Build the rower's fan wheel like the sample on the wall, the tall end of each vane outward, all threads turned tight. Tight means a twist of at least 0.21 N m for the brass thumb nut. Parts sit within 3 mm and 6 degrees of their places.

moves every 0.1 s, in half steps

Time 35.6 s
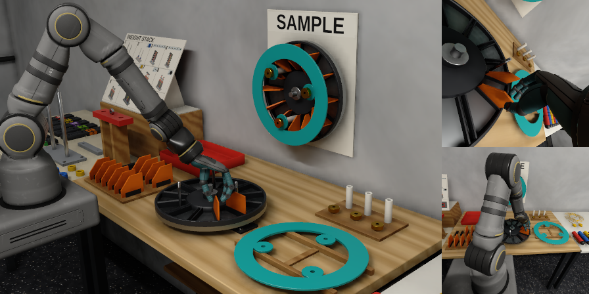C518 R493631554504598480599498511016t513525605i518554606m503553605e417524547

R464420541507522500500
R437446566512532501500
R414476589513538502500
R403492598516542501500
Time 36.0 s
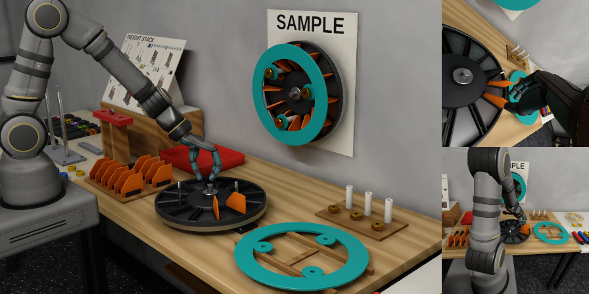C518 R485620563502599485600498496016t513525605i518554606m503554605e405519548

R400498601514542500500
R400500601514544500500
R402500602514544497500
R402500602514544497500
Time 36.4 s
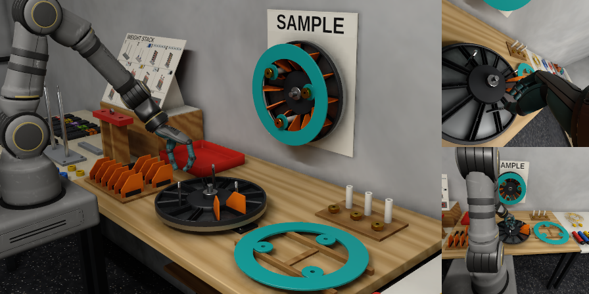C518 R468620580500600493596498471016t513525605i518554606m503554605e401518551

R402500602515542496500
R400500601513542495500
R400502601513542495500
R400504601513542495500
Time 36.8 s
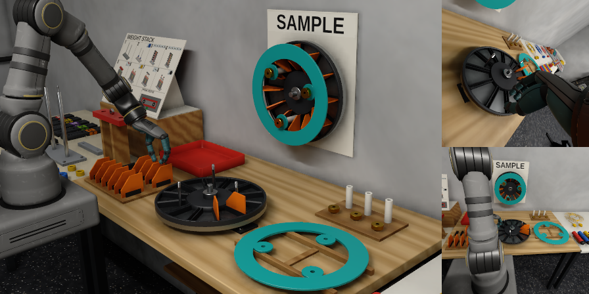C518 R452620597502600501586498449016t513525605i518554606m503554605e400520557

R404514599513542495500
R409530593512542494500
R426548575510538492500
R449564552507532493500e525548573
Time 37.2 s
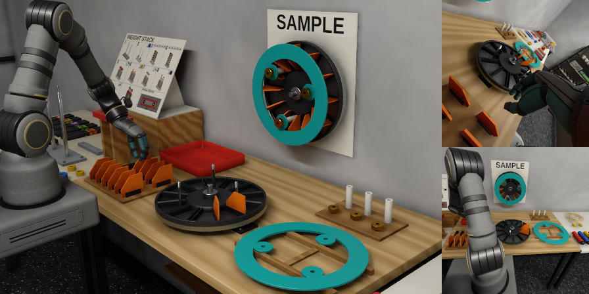C518 R437624612507600507572499430016t513525605i518554606m503554605e402525569

R472562529506524495500
R489550512
R498530503504508498500
hold
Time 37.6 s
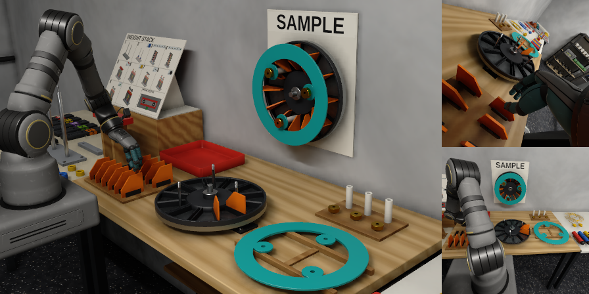C518 R433633616511599508564499423016t513525605i518554606m503554605e405530576

R501504498
hold
hold
hold
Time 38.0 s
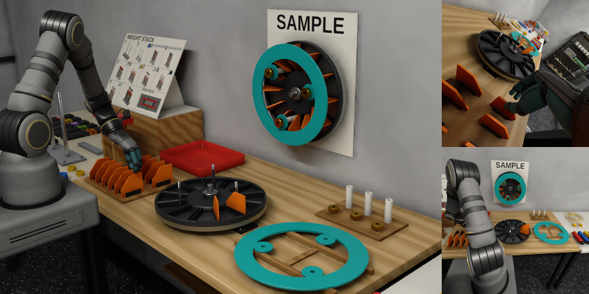C518 R433633616511599509563500422016t513525605i518554606m503554605e405531577

hold
hold
hold
hold
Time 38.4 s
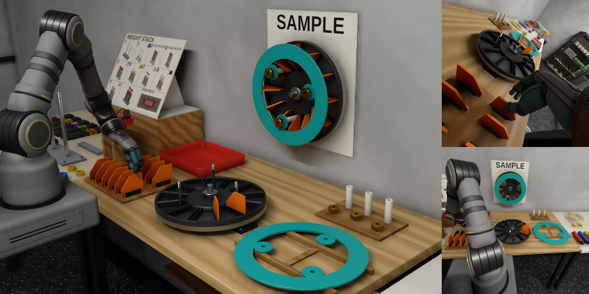C518 R433633616511599509563500422016t513525605i518554606m503554605e405531577

R504510498499498502500
R504520498
R506534499
R503538499
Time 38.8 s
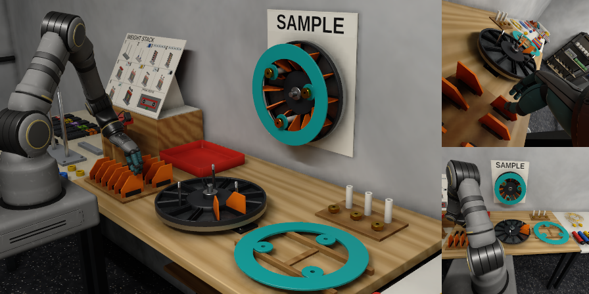C518 R433636616511599508564500423016t513525605i518554606m503554605e406532578

R503536499502500501500
R501526498
R501516498
hold
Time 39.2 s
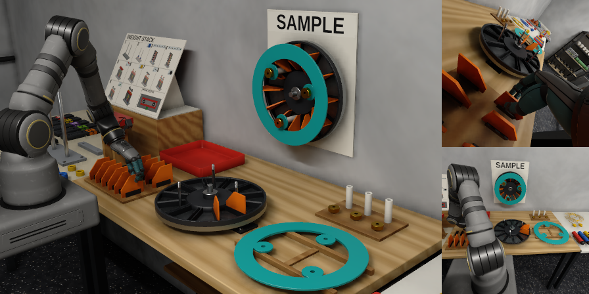C518 R434641616510599509564500423016t513525605i518554606m503554605e407534580

hold
hold
hold
Rt500504500i500495500m500496500
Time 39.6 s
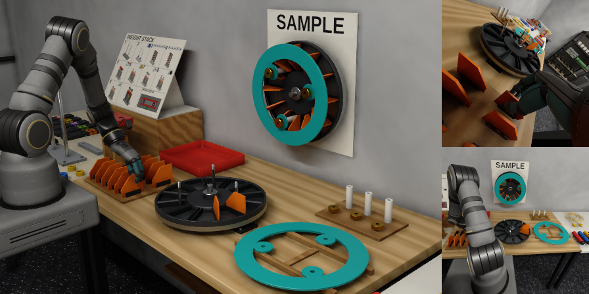C518 R433641616510599509564501423016t513525605i518554606m503554605e407535581

Rt500505500i500494500m500495500
Rt500505500i500493500m500495500
Rt500505500i500493499m500495500
Rt500505500i500493499m500495500
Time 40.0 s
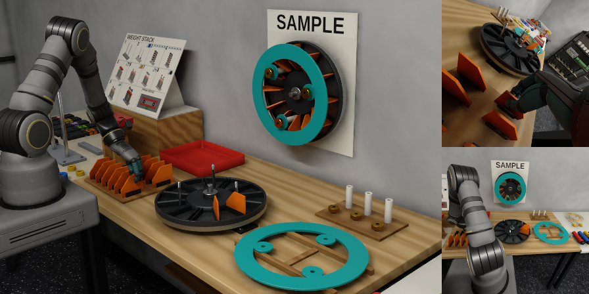C518 R433641616510599509564501423005t513530605i518547606m503548605e407535581

Rt500505500m500495500
R501494498t500502499i500498499m500500499
R501476498t500506497i500496498m500499499
R503450499
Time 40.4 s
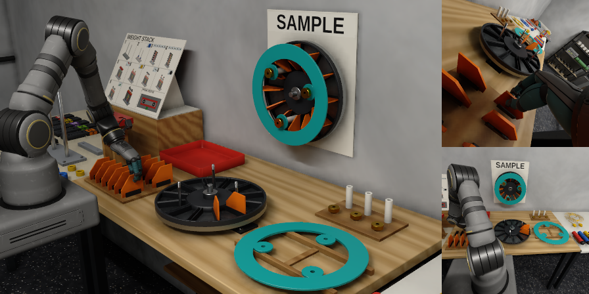C518 R433641616510599509564501423001t513531605i518544605m503546605e407534580

R503412499t501507498
R509384497i499496499
R526370494499500502500
R553376490
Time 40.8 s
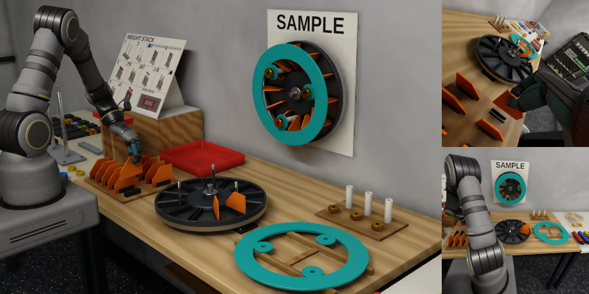C518 R435624616510599509564501423001t513532604i518545606m503546605e403527571

R585396486496500502500
R613422481
R631448476496500502500
R642470474
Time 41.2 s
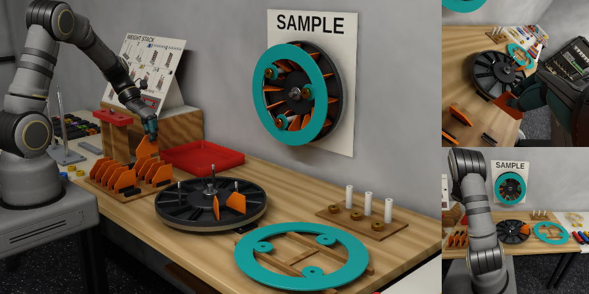C518 R450610613509599508564500423001t513532604i517545606m503546605e403523565

R645486474499500502500
R646496475499500502500e560526508
R648498473
R648500473499500502500
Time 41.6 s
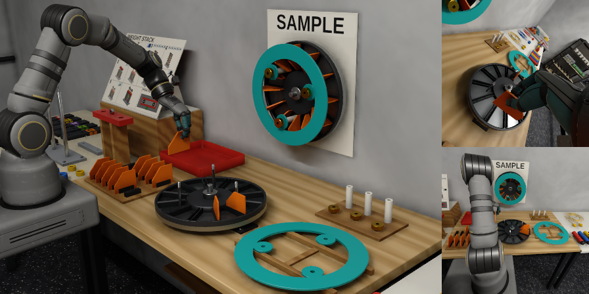C518 R474608609507600506564500423001t513532604i517545606m503546605e412527566

R648500473499500502500
R645504474497500501500
R644512476497500501500
R632530478
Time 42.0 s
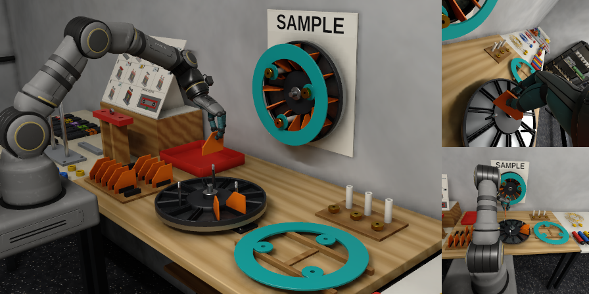C518 R497608605506600505563500423001t513532604i517545606m503546605e424536569

R605564483
R568592489500500500500
R535604495
R513594499
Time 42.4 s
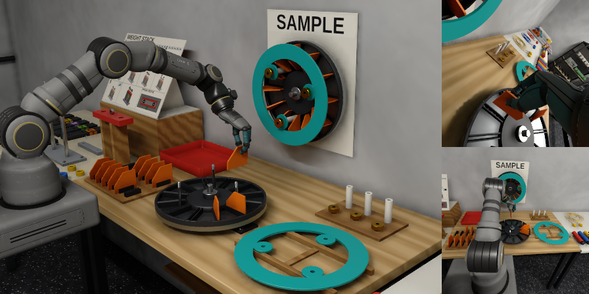C518 R512620602505600504563500423001t513532604i517545606m503546605e433548572

R503570499
R500546500
R500524500
hold
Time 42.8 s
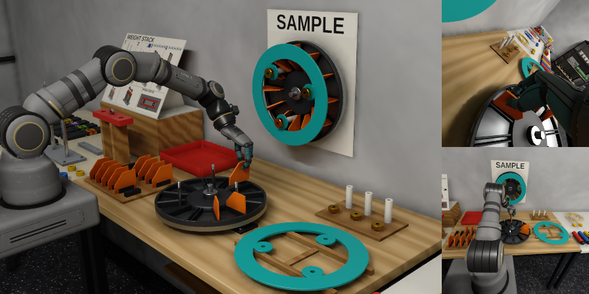C518 R512630603505600504563500423001t513532604i517545606m503546605e435553573

hold
hold
hold
R501496498499504502500t500505498i500495498m501498499
R502494497498506503500
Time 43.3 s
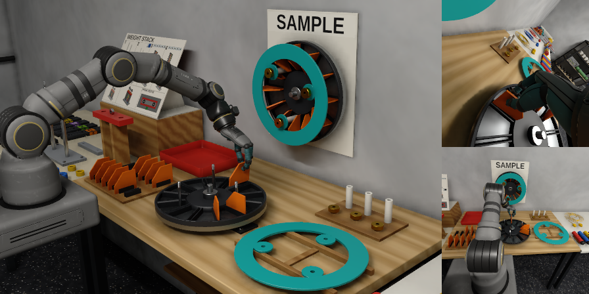C518 R512630603505600504563500422001t513532604i518544606m503546605e435553574

R502498497
R502502497
R499508497
R501512498
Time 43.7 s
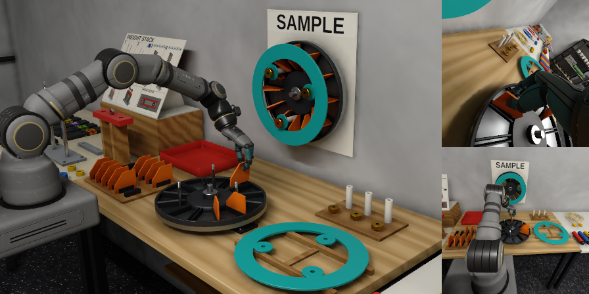C518 R512630602504600503561500421001t512531604i518544605m504546605e435554574

R502514501
R503516502
R502516501502500497500
R497516498506500492500t502506499e502492494
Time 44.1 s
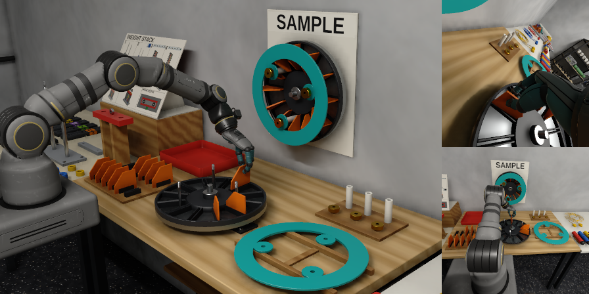C518 R513633602504600503561500421000t512532604i518544605m504546605e436556574

R492516497508500491500
R492514497508500491500
R494512498
R497508498
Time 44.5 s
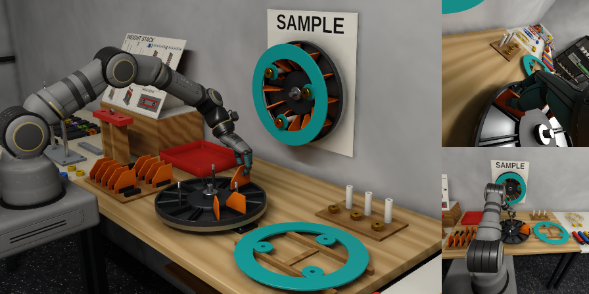C518 R512634602509599508561500421001t514531605i518544605m504546605e435553573

hold
hold
hold
R500498500498502503500
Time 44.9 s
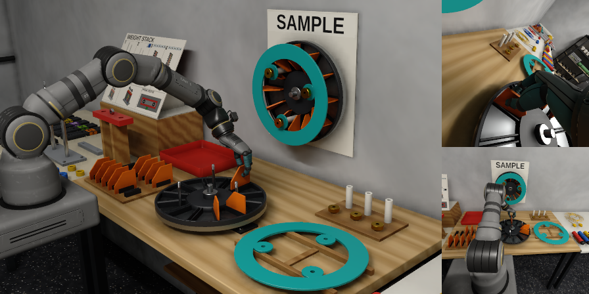C518 R512635602510599508561500421001t514531605i518544605m504546605e435553573

R500492500497502505500
R500484500494504505500
R503478499493504507500
R501480498
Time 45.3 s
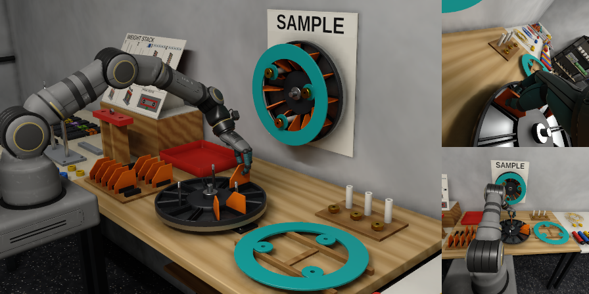C518 R512633602507600505560500420001t514531605i518544605m504546605e435554573

R503484499497502505500
R501492498498500503500
Rt499507498
hold
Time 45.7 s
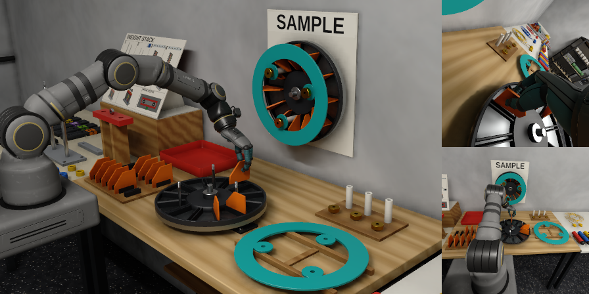C518 R512631602505600503559500419001t514531605i518544605m504546605e436555574

hold
R498506499501504498500
R498514499501506498500
R498518499
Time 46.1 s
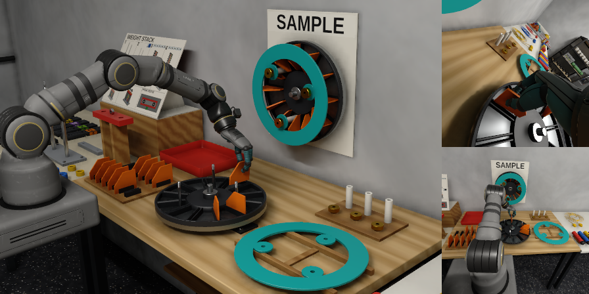C518 R512632602505600503558500419001t513531605i518544605m504546605e436555574

R501516498
R503514499
R504516501501500498500
R502516501503500495500
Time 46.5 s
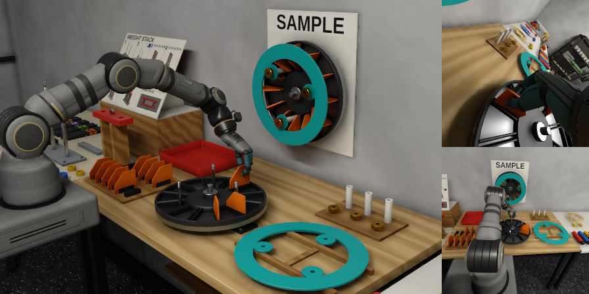C518 R512635602505600503557500418001t513531605i518544605m504546605e436557574

R497516501506500492500
R494514498508500491500
R492512497507500493500
hold
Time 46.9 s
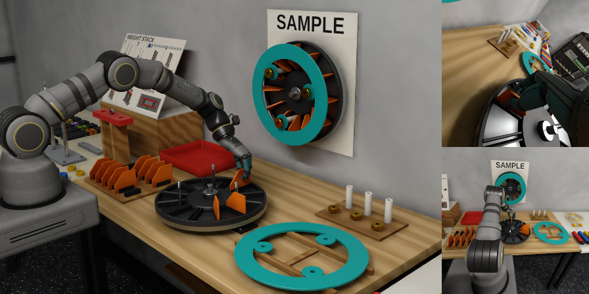C518 R511637602509599507557500418001t513531605i518544605m504546605e436555574

R497502498502500497500
hold
hold
R500500500
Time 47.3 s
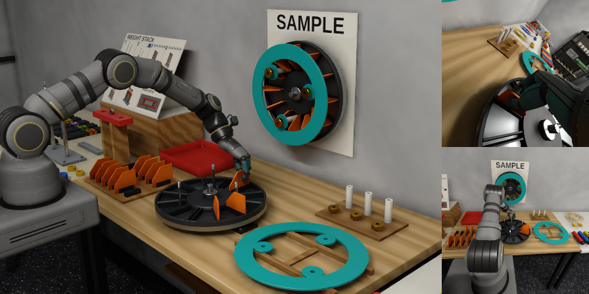C518 R511638602511599508557500418001t513531605i518544605m504546605e435554574

hold
Rt501503499i500498499m500499500
Rt501500500i500499500m500499500
Rt500499500i500501500m500501500
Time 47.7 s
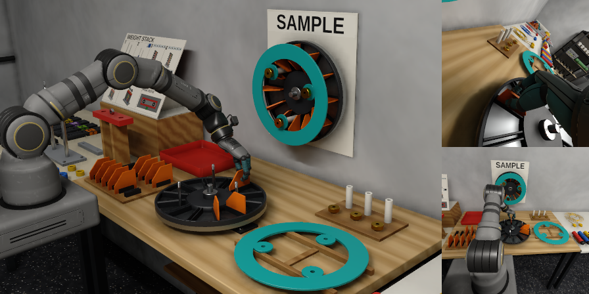C518 R511638602511599508557500418002t514530605i518544606m504546605e435554574

R501498498t499499500i500502500m500502500
Rt499498500i500503500m500503500
Rt500497500i500503500m500504500
Rt500495500i500508500m500506500
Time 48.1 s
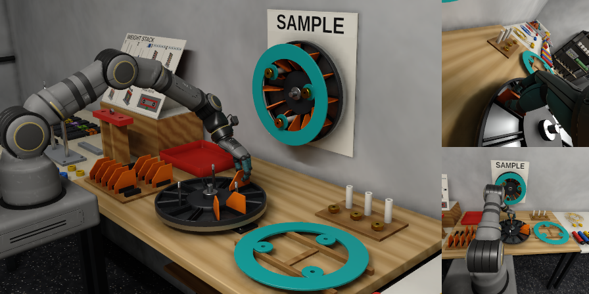C518 R511638602511599508557500418008t513528605i518547605m504549605e435554574

hold
Rt500498499
hold
hold
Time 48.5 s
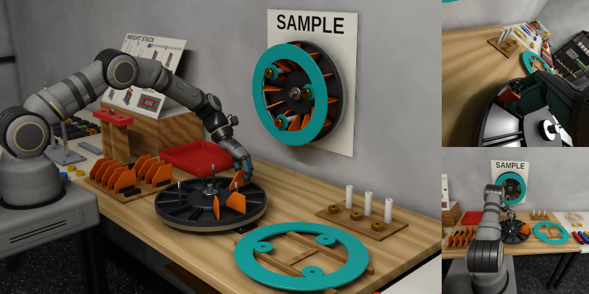C518 R511638602511599508557500418016t513525604i518554605m504553605e435554574

hold
R500490500
R500474500
R500446500
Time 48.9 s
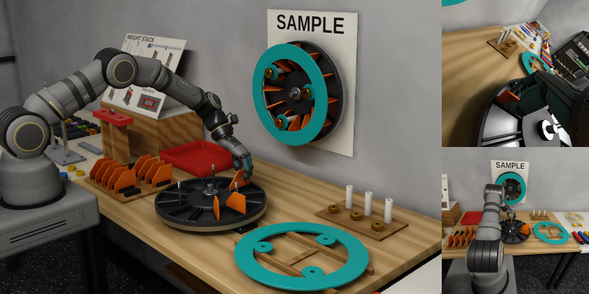C518 R511636602511599508557500418016t513525604i518554605m504553605e435554574

R497414501
R479404510
R446416528500498500500
R415446546500496500500
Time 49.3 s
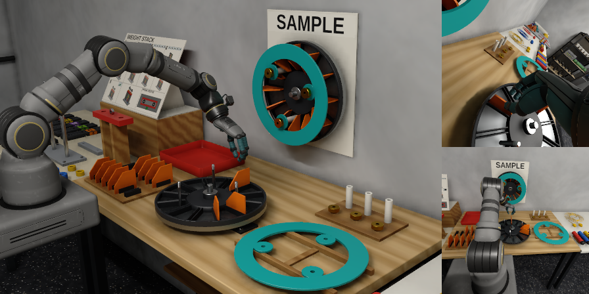C518 R506622604511599508558500418016t513525604i518554605m504553605e431546572

R394474558
R387490561500496500500e454464510
R385498561499496502500
R383500560499496502500
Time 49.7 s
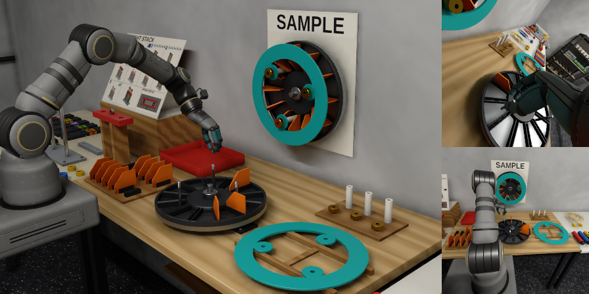C518 R488620614512599508560500420016t513525604i518554605m504553605e423539574

R383500560499496502500
R383500560500496500500
R385502561500496500500
R388512559
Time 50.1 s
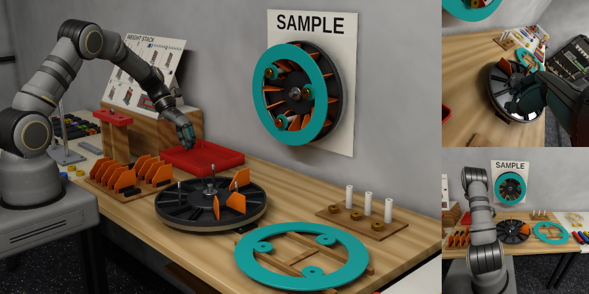C518 R469620624512599509561500421016t513525604i518554605m504553605e416536577

R392528557499496502500
R412548546
R438560533
R466560518502498501500
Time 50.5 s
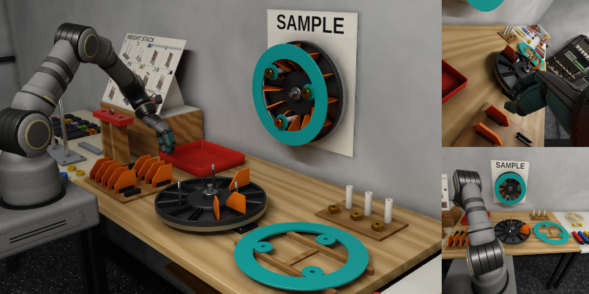C518 R455627632511599508563499422016t513525604i518554605m504553605e411539583

R485548507e509522516
R496532502
hold
hold
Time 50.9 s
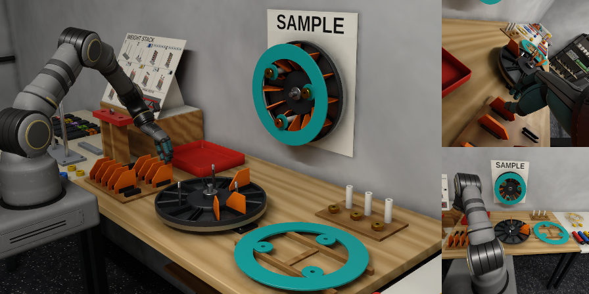C518 R454633633511599509563500422016t513525604i518554605m504553605e412542585

R501500498
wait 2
R501510498
R502520501
R502534501
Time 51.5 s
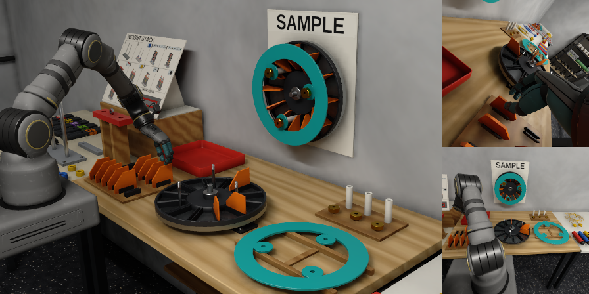C518 R454635632511599509563500422016t513525604i518554605m504553605e413543585

R502540501500498500500
R501536498
R501528498
R501516498500500500500
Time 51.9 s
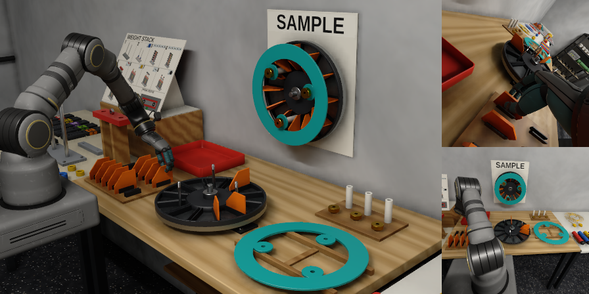C518 R454641633511599509564500423016t513525604i518554605m504553605e413546588

hold
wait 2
Rt500502500i500497500m500497500
Rt500504500i500495500m500495500
Ri500495500m500495500
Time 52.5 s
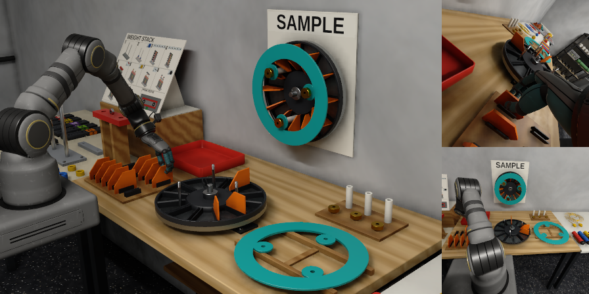C518 R454641633511599509564500423012t513527604i518552606m504551605e413546588

Rt500504500i500494500m500495500
Rt500504500i500494500m500495500
Ri500494500m500495500
Rt499504500i500495499m500495499
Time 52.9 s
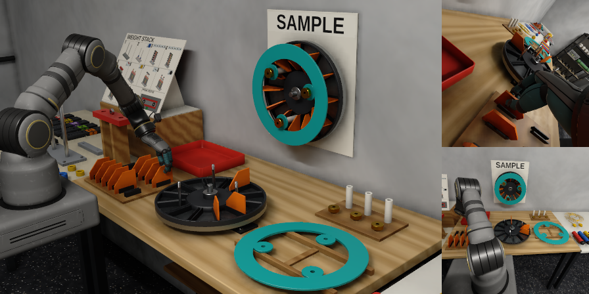C518 R454641633511599509564500423002t513531604i518545606m504545606e413546588

Rt500502499i499497499m500499499
Rt500506498i499497498m500499499
hold
R501496498t501506498i500496499m500498499
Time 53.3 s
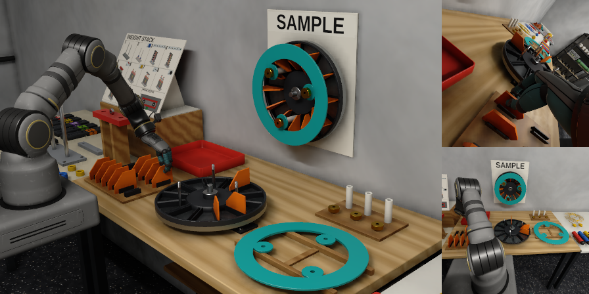C518 R454641633511599509564500423001t513531604i518544605m504545605e413546588

R501480498
R501460498
R500426500500494500500
R501404498500488500500
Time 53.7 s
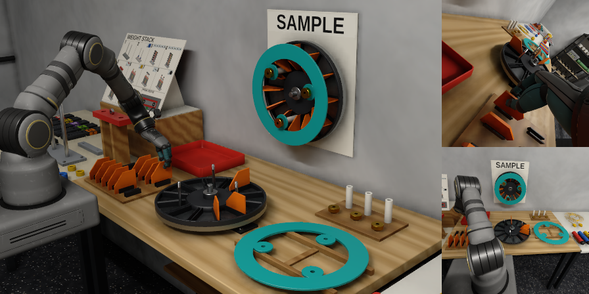C518 R454636633511599509564500423001t513531604i518544606m504545605e413543586

R501404498499476502500
R502420497499464502500
R504436498499456502500
R506444495497452501500
